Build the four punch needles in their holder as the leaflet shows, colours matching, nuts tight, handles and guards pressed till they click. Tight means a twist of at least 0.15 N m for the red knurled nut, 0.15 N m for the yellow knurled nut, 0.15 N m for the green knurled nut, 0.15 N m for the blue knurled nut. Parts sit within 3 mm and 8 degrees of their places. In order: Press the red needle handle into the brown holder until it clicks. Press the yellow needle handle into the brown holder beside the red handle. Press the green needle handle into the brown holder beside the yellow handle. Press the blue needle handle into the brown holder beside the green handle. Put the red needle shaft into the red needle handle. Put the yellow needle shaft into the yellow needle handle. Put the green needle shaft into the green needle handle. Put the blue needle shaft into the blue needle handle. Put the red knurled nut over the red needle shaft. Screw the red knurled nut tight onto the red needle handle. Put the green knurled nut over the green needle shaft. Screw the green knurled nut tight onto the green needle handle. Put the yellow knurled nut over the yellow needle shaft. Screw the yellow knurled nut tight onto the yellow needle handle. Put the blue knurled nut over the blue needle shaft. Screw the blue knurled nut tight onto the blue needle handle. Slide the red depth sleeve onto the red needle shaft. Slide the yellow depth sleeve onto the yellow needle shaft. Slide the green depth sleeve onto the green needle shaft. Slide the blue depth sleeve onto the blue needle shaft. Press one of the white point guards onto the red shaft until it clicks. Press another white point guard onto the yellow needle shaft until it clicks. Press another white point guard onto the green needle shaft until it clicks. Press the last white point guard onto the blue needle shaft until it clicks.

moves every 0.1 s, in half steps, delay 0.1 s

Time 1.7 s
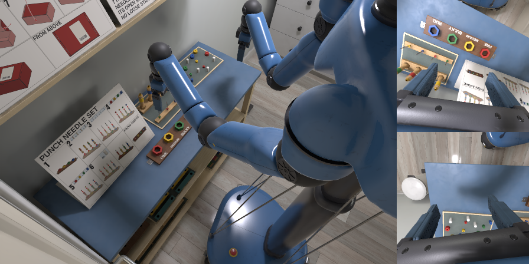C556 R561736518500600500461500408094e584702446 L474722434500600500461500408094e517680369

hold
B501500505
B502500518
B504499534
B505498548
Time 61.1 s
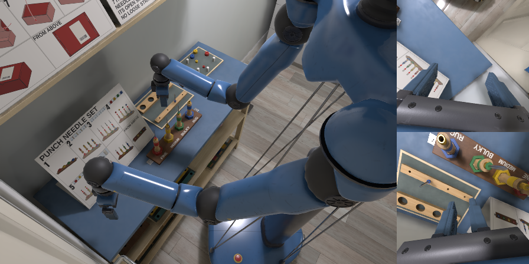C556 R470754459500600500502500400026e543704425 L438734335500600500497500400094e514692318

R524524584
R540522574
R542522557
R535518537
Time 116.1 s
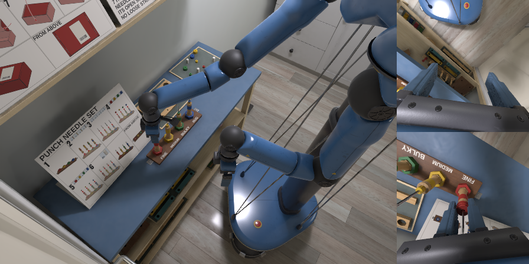C556 R463756410500600500492500400022e535675436 L530743367500600500498500400094e605706350

R496500501502604500500
R497500504502604500500
R497500504502602502500
R497500504502602502500
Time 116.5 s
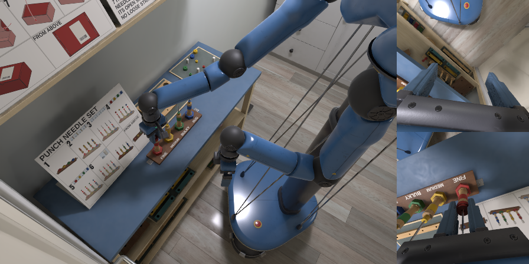C556 R463756410501600500423500436022e535675436 L530743367500600500498500400094e605706350

R497500504502596500500
R497500504500560500500
hold
hold
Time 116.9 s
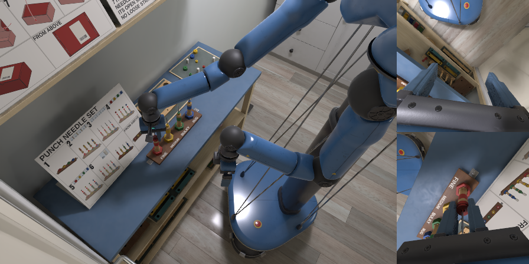C556 R463756410500600500401500485023e535675436 L530743367500600500498500400094e605706350

hold
R499500504502502500519
hold
hold
hold
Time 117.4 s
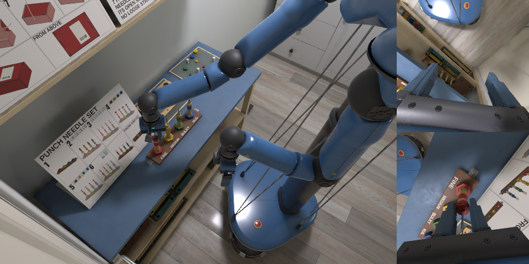C556 R463756411500600500401500486035e535675436 L530743367500600500498500400094e605706350

hold
hold
hold
hold
hold
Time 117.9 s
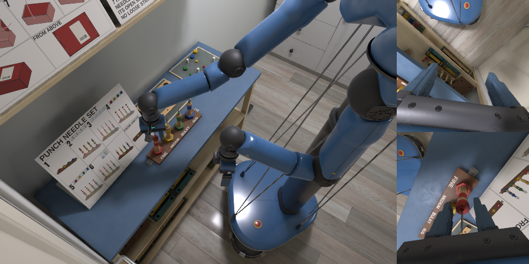C556 R463756411500600501401500486041e535675436 L530743367500600500498500400094e605706350

hold
R499476504500490500500
R499450510500480500500
R501436522500472500500
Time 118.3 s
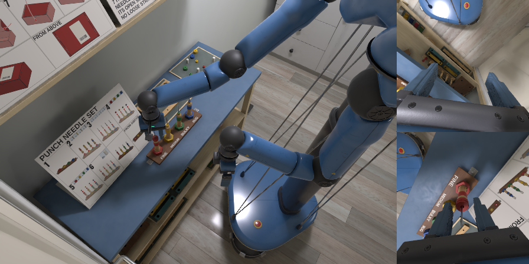C556 R462752411500600501402500481041e536676437 L530743367500600500498500400094e605706350

R501430538500468500500
R502436555500466500500
R503448567500464498500
R499460579500464498500
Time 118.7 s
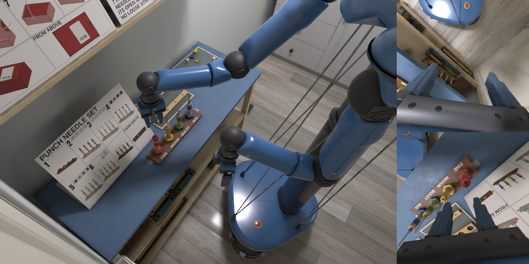C556 R463738421499600500410500457041e540681442 L530743367500600500498500400094e605706350

R498468583500464500500
R500476585500464500500
R502484585500464498500
R502488585500466498500
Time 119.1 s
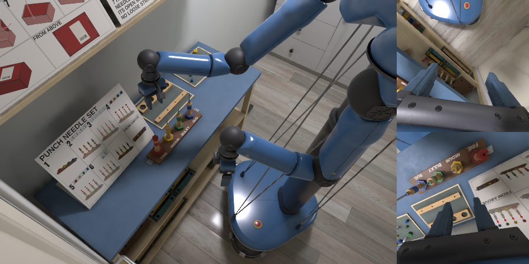C556 R463731439500600500425500434041e541684450 L530743367500600500498500400094e605706350

R504490587502466500500
R506492588502464500500
R508494586500464498500
R510496586500466500500
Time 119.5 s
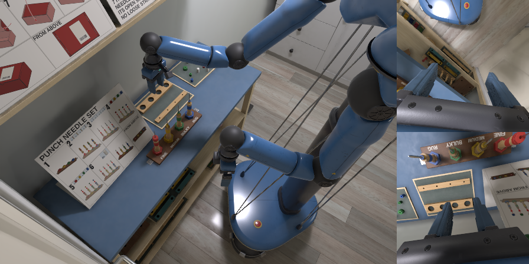C556 R464729459500600500446500416041e542686458 L530743367500600500498500400094e605706350

R514498587500464500500
R518500585502464500500
R520502584502466500500
R525506582500466498500
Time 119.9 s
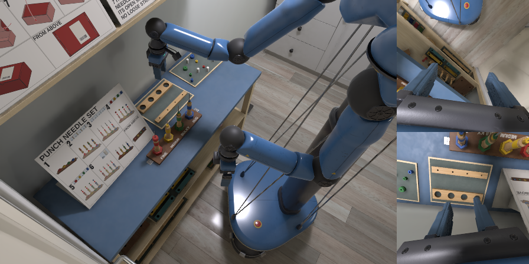C556 R467729478500600500471500404041e545687466 L530743367500600500498500400094e605706350

R527508583500464500500
R531510579502464500500
R535512578502464500500
R537516578500464500500
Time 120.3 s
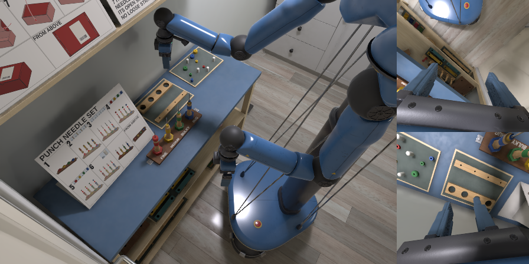C556 R474731496500600500498500400041e548689474 L530743367500600500498500400094e605706350

R538516576500466500500
R536518576500466498500
R533520577502464500500
R533520577502464500500
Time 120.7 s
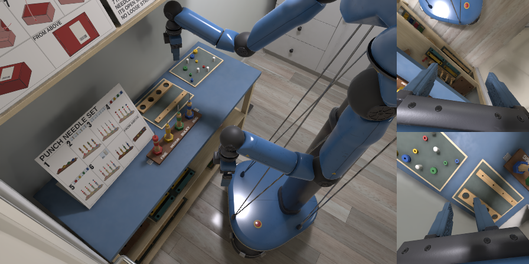C556 R482735514500600500525500403041e553691480 L530743367500600500498500400094e605706350

R533524577500464500500
R529524579500464500500
R526524574502466500500
R522520562502472500500
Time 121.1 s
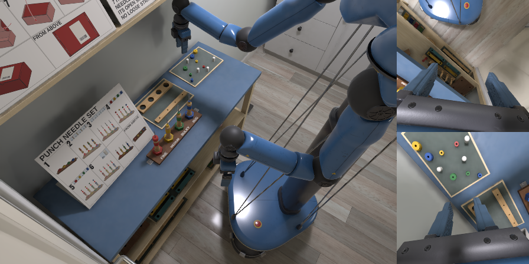C556 R489741531500600500551500414041e556690487 L530743367500600500498500400094e605706350

R516516547500480500500
R509508525500490500500
hold
R500498498502500500500
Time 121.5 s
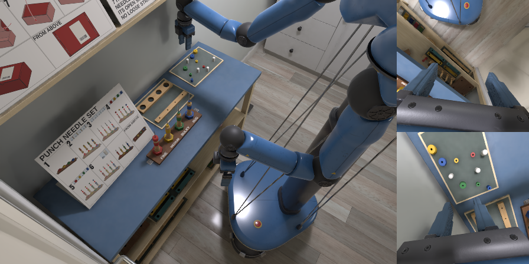C556 R492744539500600499562500421041e556689492 L530743367500600500498500400094e605706350

R500498498
L500500500
R500508500e500506500 L500508502e500508500
R500522500e498520500 L500520502e500520500
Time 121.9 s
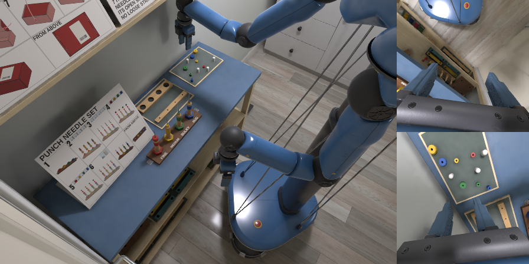C556 R492744539500600500562500421041e557689492 L530743367500600500498500400094e605706350

R500534500e500534500 L500534500e500534500
R500544500e500540500 L500544498e502540500
R500552500e500540500 L500550498e504540499
R500544500e500538500 L500546500e502538500
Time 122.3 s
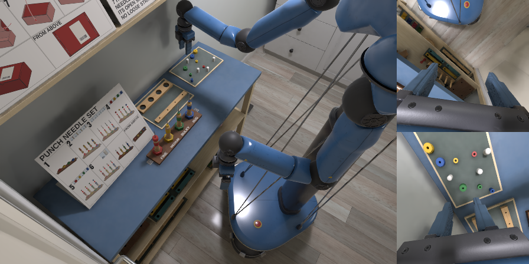C556 R492753539500600500562500421041e557695492 L530752367500600500498500400094e605713350

R500538500e500538500 L502540500e500538500
R500536500e500538500 L502536500e500540500
R502536500e500540500 L500536500e500540500
R500536500e500540500 L500538500e498540500
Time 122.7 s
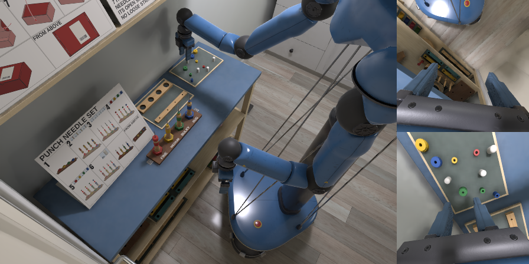C556 R492762539500600500562500421041e557704492 L530761367500600500498500400094e605721350

R500540500e500540500 L500538500e500540500
R500540498e500540500 L500538500e500540500
R500534500e500540500 L500536500e498540500
R500524500e498538500 L500526500e496540501
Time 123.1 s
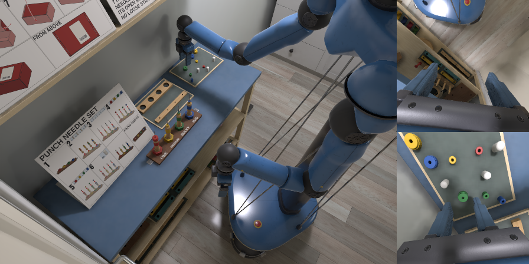C556 R492771539500600500562500421041e557713492 L530770367500600500498500400094e605730350

R502510500e500522500 Le496522501
hold
hold
hold
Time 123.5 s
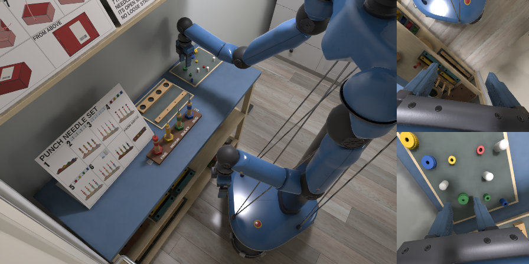C556 R492773539500600500562500421041e557718492 L530772367500600500498500400094e605736350

hold
R498514500
R498528498
R500532498
